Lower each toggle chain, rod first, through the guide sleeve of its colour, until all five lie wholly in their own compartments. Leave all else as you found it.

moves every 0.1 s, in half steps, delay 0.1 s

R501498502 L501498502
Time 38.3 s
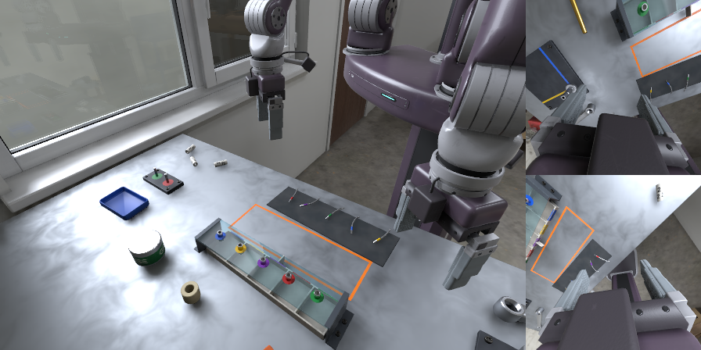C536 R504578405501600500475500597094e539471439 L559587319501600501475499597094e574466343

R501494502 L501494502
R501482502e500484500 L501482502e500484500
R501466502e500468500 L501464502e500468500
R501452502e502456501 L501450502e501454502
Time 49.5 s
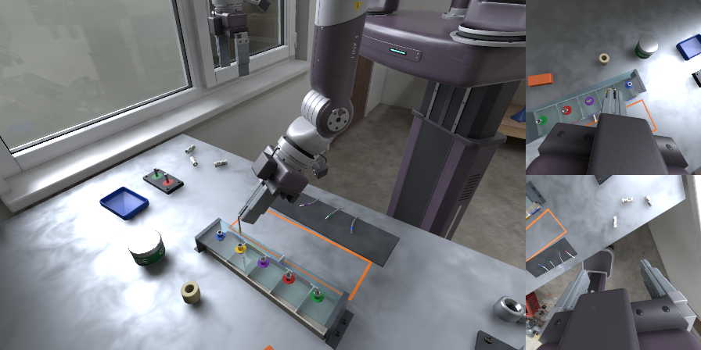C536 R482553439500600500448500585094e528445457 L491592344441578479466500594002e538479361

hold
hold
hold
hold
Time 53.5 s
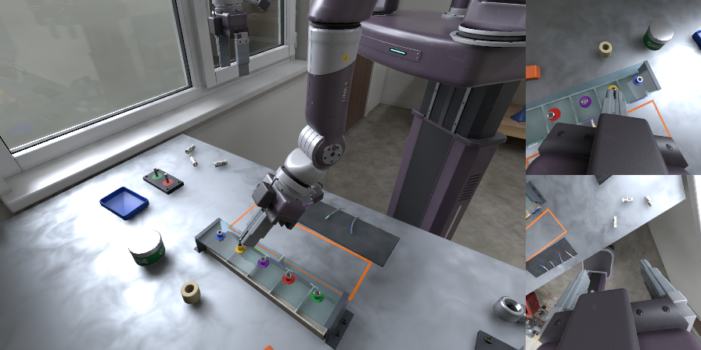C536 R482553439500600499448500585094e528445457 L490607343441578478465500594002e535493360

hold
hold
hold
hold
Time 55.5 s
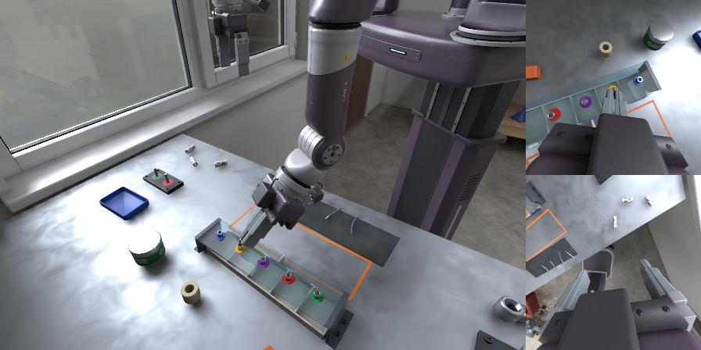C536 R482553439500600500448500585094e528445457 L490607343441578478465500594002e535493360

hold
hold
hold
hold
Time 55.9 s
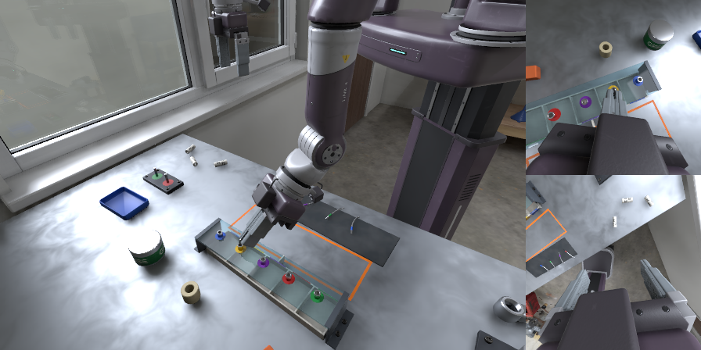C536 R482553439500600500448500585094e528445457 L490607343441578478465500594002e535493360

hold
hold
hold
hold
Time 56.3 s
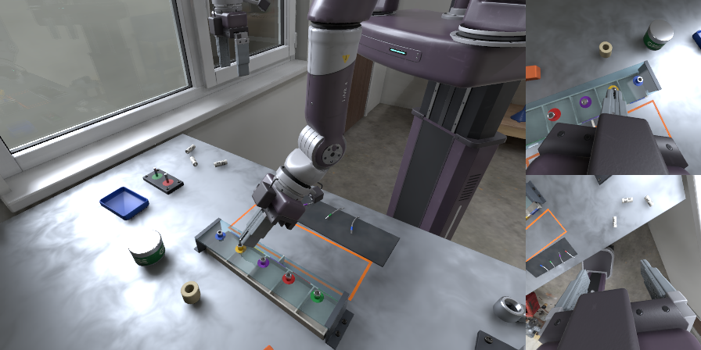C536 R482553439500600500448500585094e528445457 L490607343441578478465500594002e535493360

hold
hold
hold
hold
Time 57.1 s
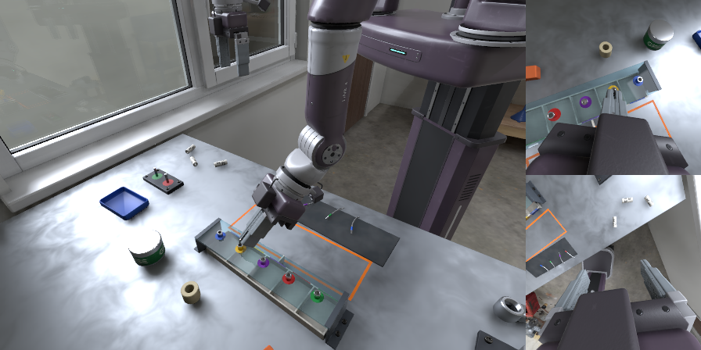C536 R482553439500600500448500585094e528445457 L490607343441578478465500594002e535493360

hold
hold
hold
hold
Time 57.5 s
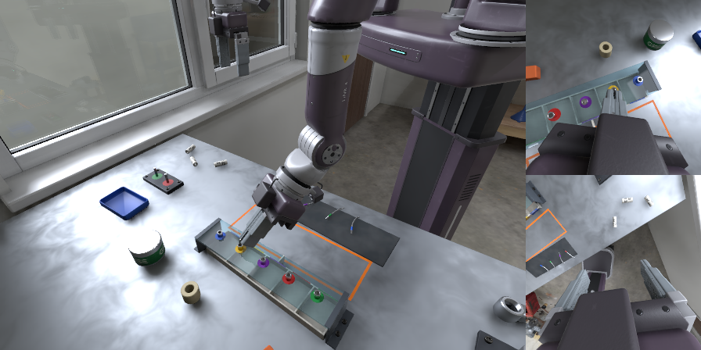C536 R482553439500600500448500585094e528445457 L490607343441578478465500594002e535493360

hold
hold
hold
hold
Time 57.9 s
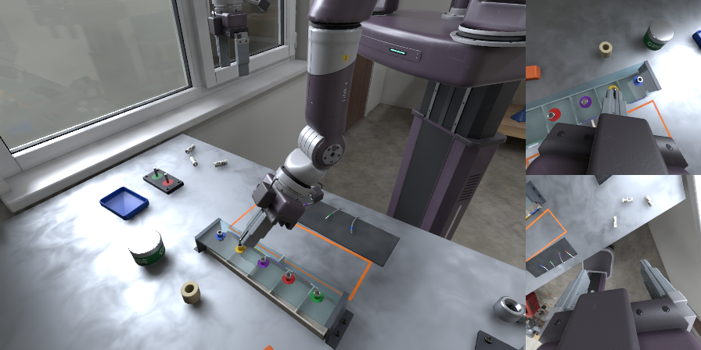C536 R482553439500600500448500585094e528445457 L490607343441578478465500594002e535493360

hold
hold
hold
hold
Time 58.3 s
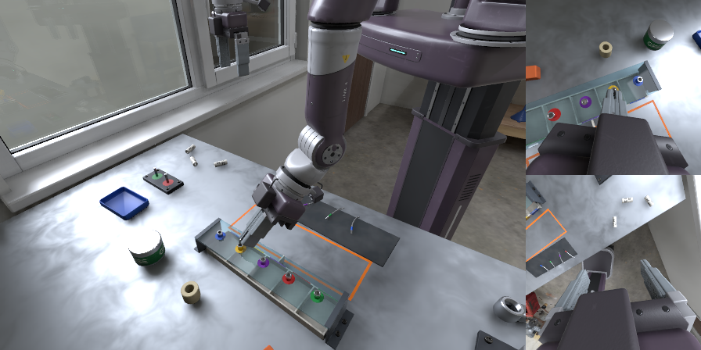C536 R482553439500600500448500585094e528445457 L490607343441578478465500594002e535493360

hold
hold
hold
hold
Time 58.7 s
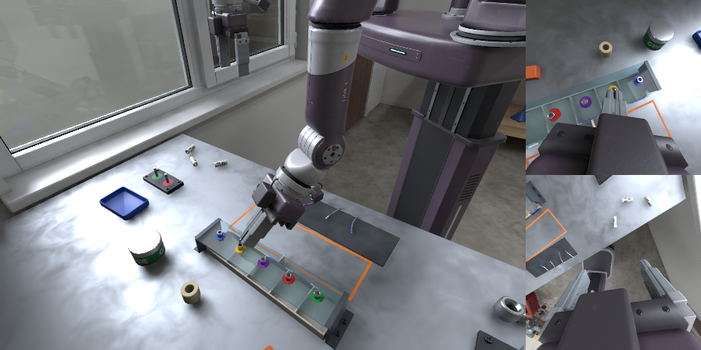C536 R482553439500600500448500585094e528445457 L490607343441578478465500594002e535493360

hold
hold
hold
hold
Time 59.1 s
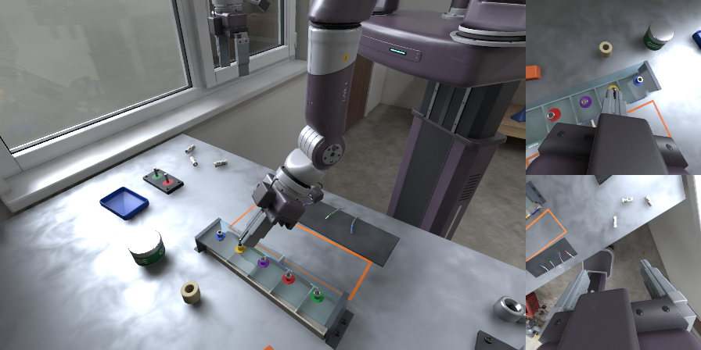C536 R482553439500600500448500585094e528445457 L490607343441578478465500594002e535493360

hold
hold
hold
hold
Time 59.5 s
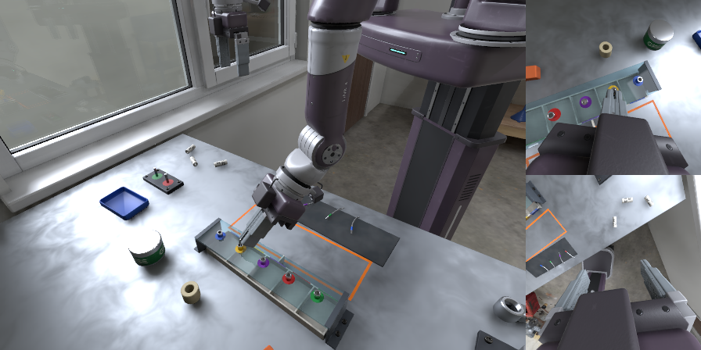C536 R482553439500600500448500585094e528445457 L490607343441578478465500594002e535493360

hold
hold
hold
hold
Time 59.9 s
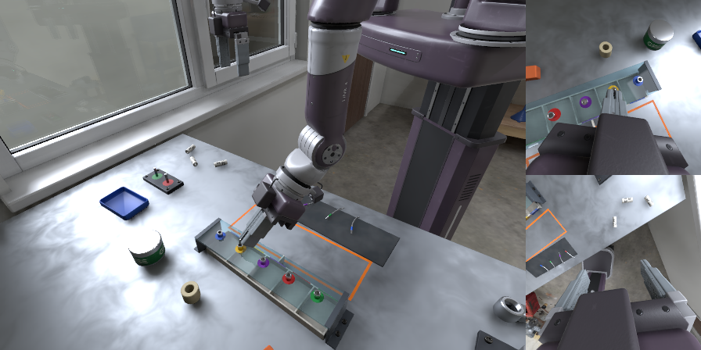C536 R482553439500600500448500585094e528445457 L490607343441578478465500594002e535493360

hold
hold
hold
hold
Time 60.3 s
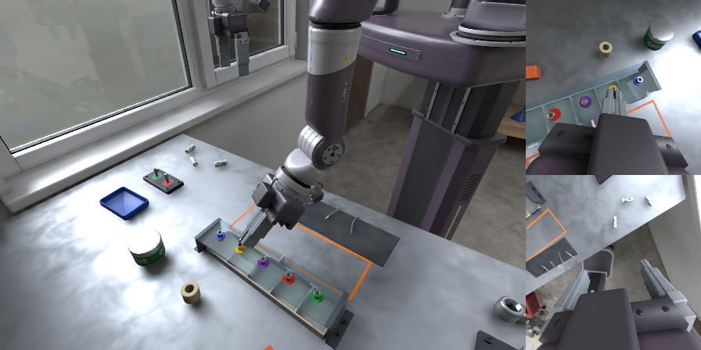C536 R482553439500600500448500585094e528445457 L490607343441578478465500594002e535493360

hold
hold
hold
hold
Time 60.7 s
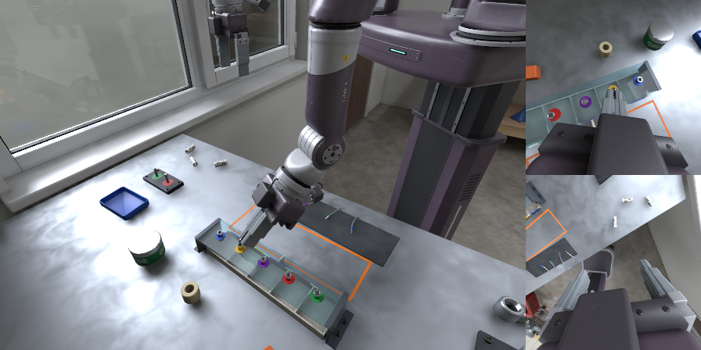C536 R482553439500600500448500585094e528445457 L490607343441578478465500594002e535493360

hold
hold
hold
hold
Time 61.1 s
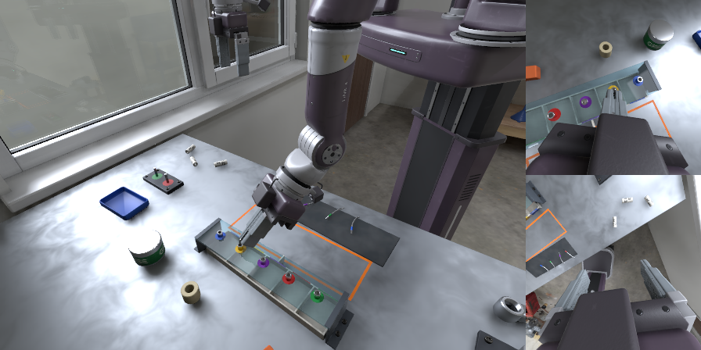C536 R482553439500600500448500585094e528445457 L490607343441578478465500594002e535493360

hold
hold
hold
L502498501499500502516
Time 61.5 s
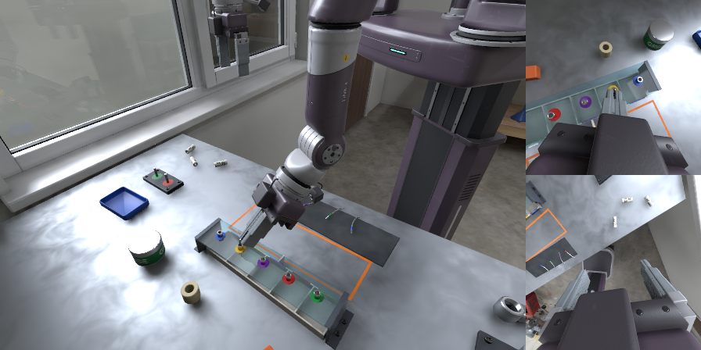C536 R482553439500600500448500585094e528445457 L490607343441578478465500594002e535493360

hold
hold
hold
L503494503501498498528
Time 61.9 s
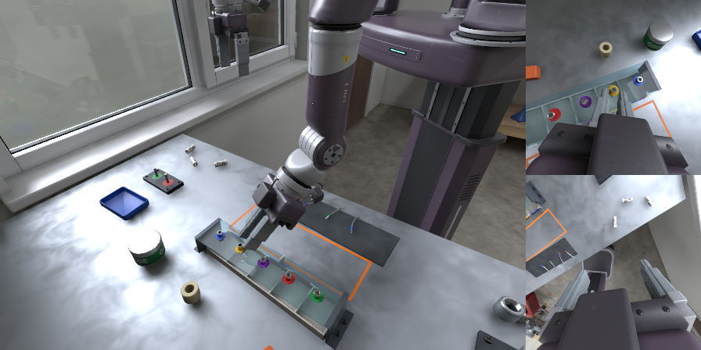C536 R482553439500600500448500585094e528445457 L490607343441577478465500594018e535494360

L509482511508492494500
L520470524517486490500
L538468543522484487500
L556474561525482484500
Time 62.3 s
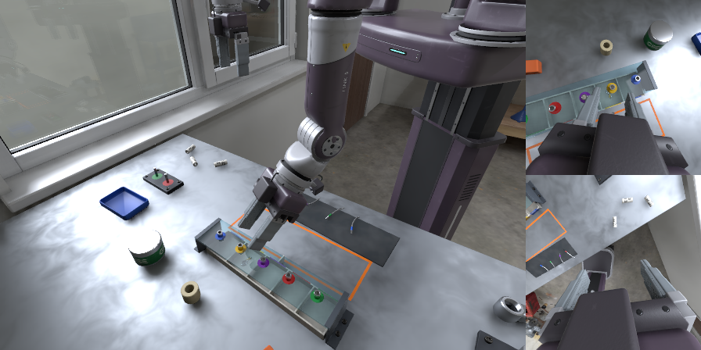C536 R482553439500600500448500585094e528445457 L492604345445581480460496592046e535489361

L567486572526482480500
L570494577524482480500
L572502580522484479500
L572508578521484477500
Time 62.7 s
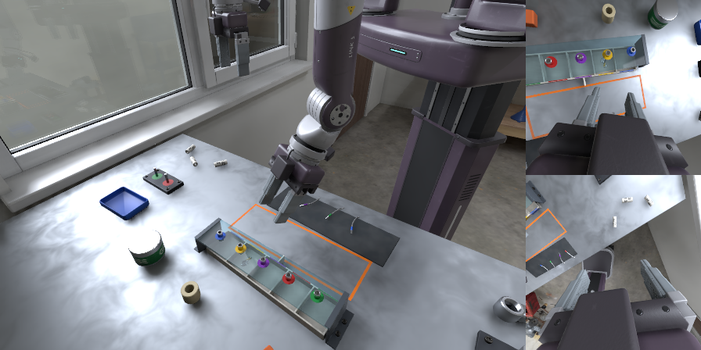C536 R482553439500600500448500585094e528445457 L505600359458590488448487584046e536479368

L572512578519484476500
L570516577517486476500
L570520577513488475500
L571526575511490474500
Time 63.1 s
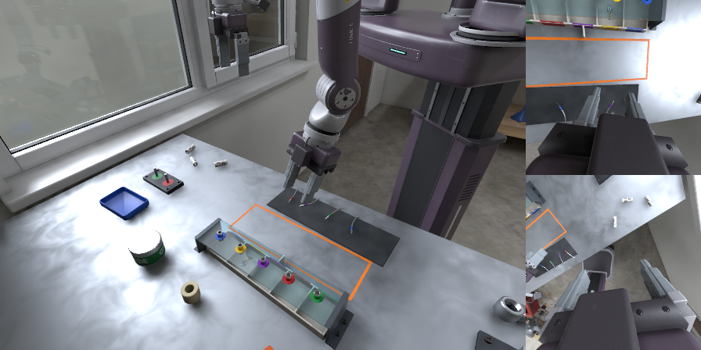C536 R482553439500600500448500585094e528445457 L519603375474596496436486576046e536477378

L569532573509490473500
L563538567507490475500
L548540550502488476500
L533534532501488482500
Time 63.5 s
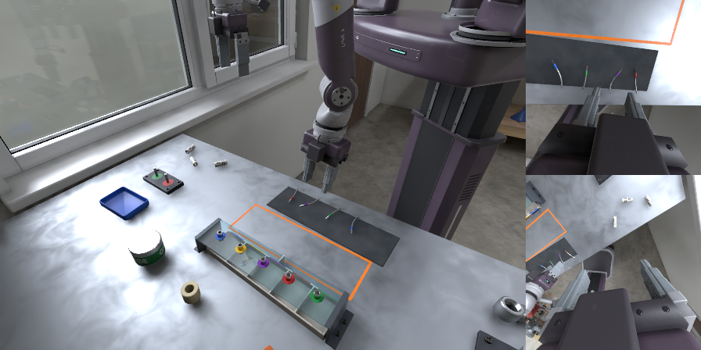C536 R482553439500600500448500585094e528445457 L533609389492600499429494570046e535482390

L516520517501492488500
L507508506
hold
hold
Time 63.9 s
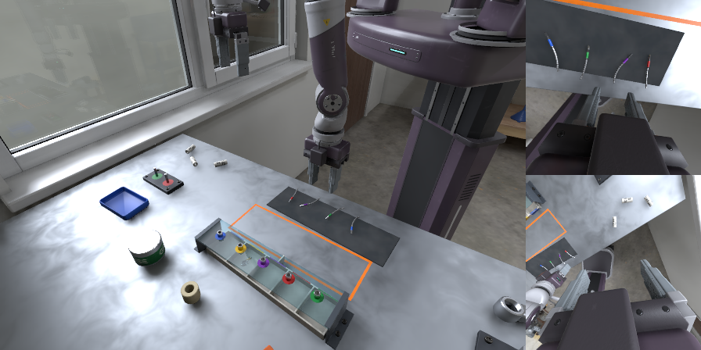C536 R482553439500600499448500585094e528445457 L536614394501600499424501565046e534487395

hold
hold
hold
L499514498500500500472
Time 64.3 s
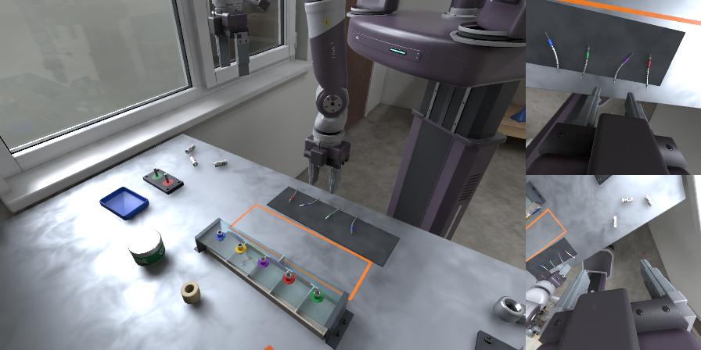C536 R482553439500600499448500585094e528445457 L537614394501600499424501566046e534487395

L496526493500498500500
L498530493
L499526496
L501522498
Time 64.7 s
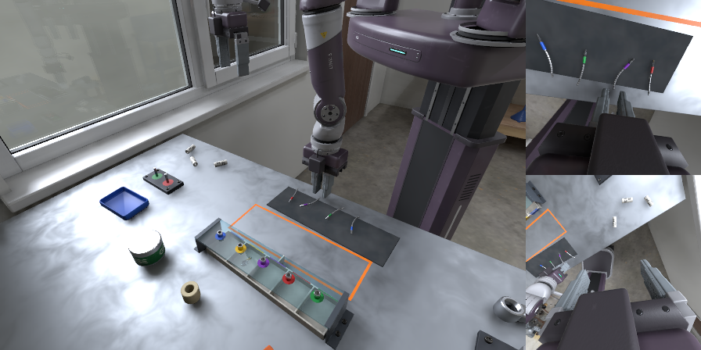C536 R482553439500600499448500585094e528445457 L536619393502600500424501565018e533491394

L501514498
L502506499
hold
hold
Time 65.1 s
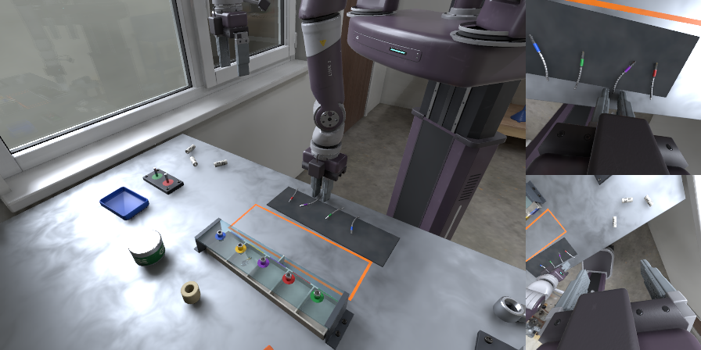C536 R482553439500600499448500585094e528445457 L536621392501600500424501565019e532494393

L501502498
L499500496
R502498499 L499500496500500500497
L501500498500500500496
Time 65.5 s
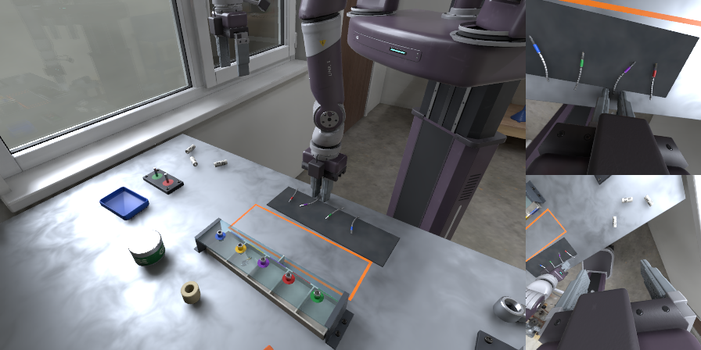C536 R482553439500600499448500585094e528445457 L535621392501600500424501565018e532494393

hold
L502500499499500502497
hold
L502500501500500500497
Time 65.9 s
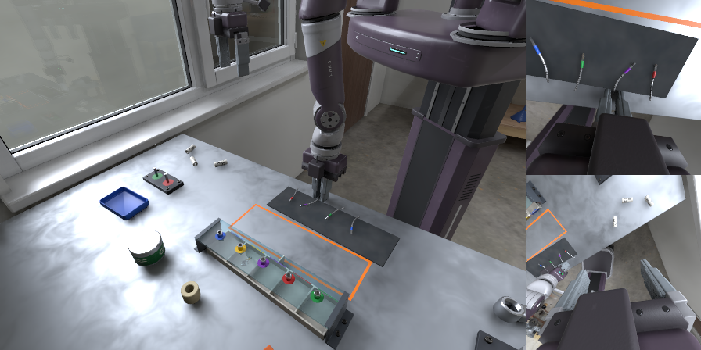C536 R482553439500600499448500585094e528445457 L535621392501600500424501565012e532494393

hold
L500500500500500500497
hold
L502500501500500500504
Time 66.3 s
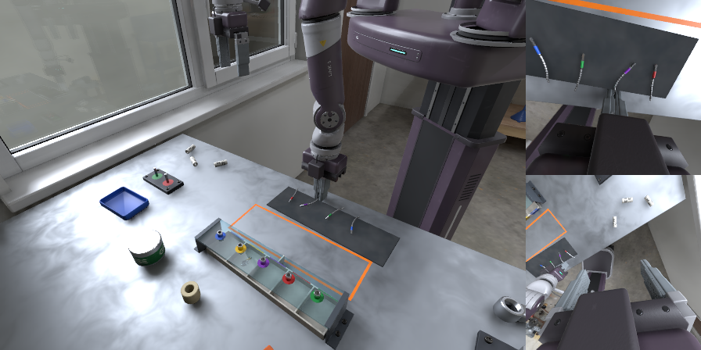C536 R482553439500600499448500585094e528445457 L535621392501600500424501565002e532494393

hold
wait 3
L499482496500508506500
L496462491500514515500
L489440480499516518500
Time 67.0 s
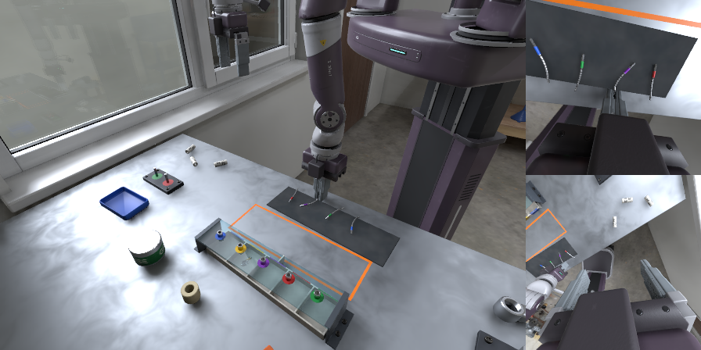C536 R482553439500600499448500585094e528445457 L535620392500600500425500567002e533493393

L481428470499516520500
L469422452496514524500
L461424436493510525500
L455434421489506524500
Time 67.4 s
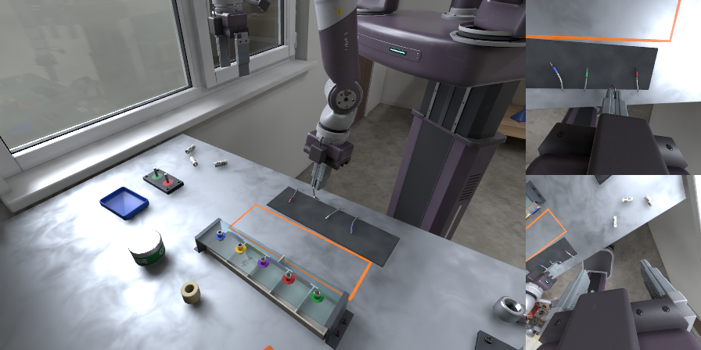C536 R482553439500600499448500585094e528445457 L531607386485599500434490574002e536480386

L451444414487504524500
L448454409484504522500
L447464405482504522500
L444474402480506521500
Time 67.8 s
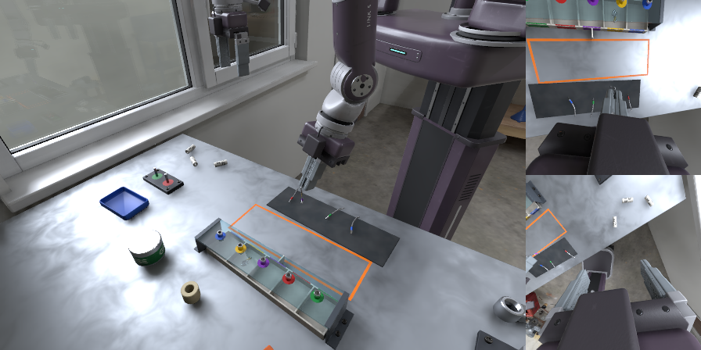C536 R482553439500600499448500585094e528445457 L521595369468595494439485578002e540471373

L444482400478506521500
L450490408476508518500
L455494420475510516500
L463498432475510514500
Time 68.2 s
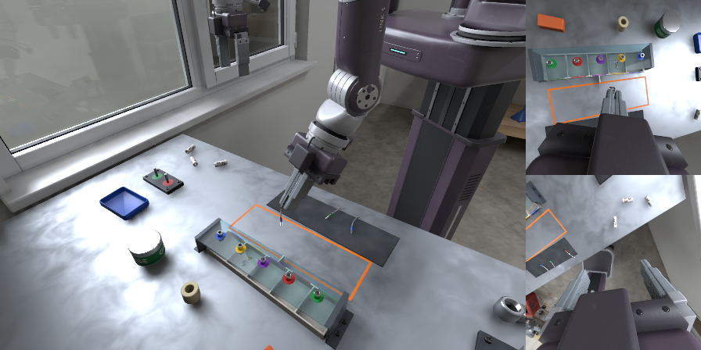C536 R482553439500600499448500585094e528445457 L510592349455588483446488583002e542472362

L470500444478510513500
L478502459479510509500
L483502471481510507500
L492502483488506505500
